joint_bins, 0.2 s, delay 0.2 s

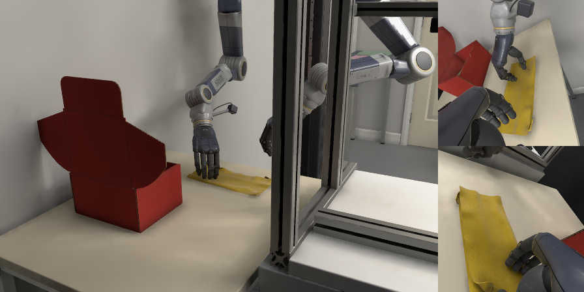R joints -29 -7 20 85 28 -50 -45, 397 -104 16, -1 -1 -100, 75 66 -1, 35, tips 15 21 124, 21 71 125, 4 71 125, -13 72 122, -28 74 109. L joints -90 -34 56 105 46 -52 -32, 340 93 103, 0 0 -100, -47 88 0, 39, tips 15 -20 124, 21 -74 125, 4 -74 125, -13 -75 122, -28 -76 109. Torso joints 741. Base. Camera 1452 559 549, -81 -49 -34, -51 86 -3

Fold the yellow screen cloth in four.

128 126 129 129 132 130 124 145 128 127 128 128 130 128 128 129 128 128 129 128 128 129 128 128 128 128 128 128 128 128 104 128 128 128 128 128 128 128 128 128 128 128 128 128 128 128 128 128 128 128
